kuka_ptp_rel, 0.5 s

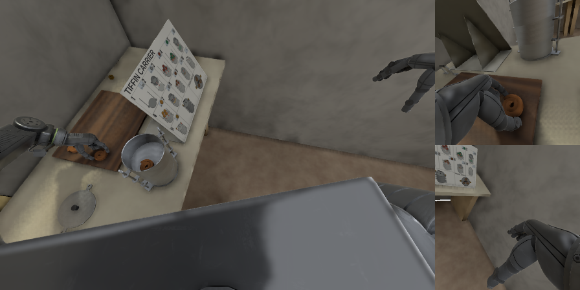R joints -65 63 93 126 90 -81 9, 322 -466 336, 0 0 -100, 100 0 0, 81, tips 13 -11 103, 18 89 104, 3 90 105, -11 90 102, -24 88 86. L joints 61 57 -92 48 139 -76 -87, 453 408 28, -33 -14 -93, -39 92 0, 30, tips 13 -10 104, 13 -68 105, 5 -37 56, -8 -33 51, -18 -33 45. Torso joints 764. Base. Camera 115 -11 614, 45 -8 -89, -17 -98 0

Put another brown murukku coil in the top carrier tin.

R: PTP_REL {A1 -0.06, A2 -0.21, A3 -0.27, A4 0.11, A5 -0.14, A6 0.29, A7 -0.10}
L: PTP_REL {A1 3.63, A2 4.28, A3 -1.20, A4 11.05, A5 -1.62, A6 3.29, A7 6.60}
L: GRIP(15.6)
L: SET_middle({middle_x 0.0, middle_y -1.0, middle_z 0.3})
L: SET_little({little_x -0.2, little_y -0.8, little_z -1.0})
SET_torso({t1 1.7})
